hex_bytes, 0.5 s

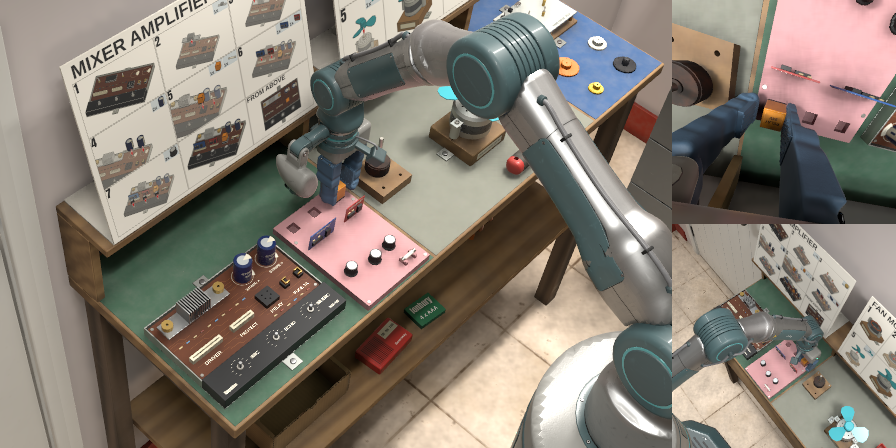R 107 1411 1219, 0 100 -1, -69 -1 -73, 32. Base. Camera 1429, 6 77 63, 100 -8 0

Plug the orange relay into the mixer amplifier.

8067FF809819806801FFD800800800
